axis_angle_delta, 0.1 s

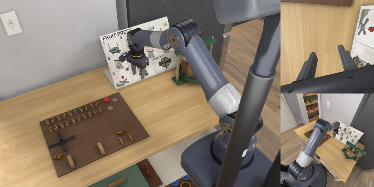R 658 90 136, 0 -1 -100, 94 34 0, 46. Base. Camera -342 578 1041, 66 -32 -68, -48 -88 -4

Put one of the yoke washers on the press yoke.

position: 0.7 5.3 -3.2; rotation: 0.01 -0.12 0.99 3.5
base: 0.0 0.0 0.0
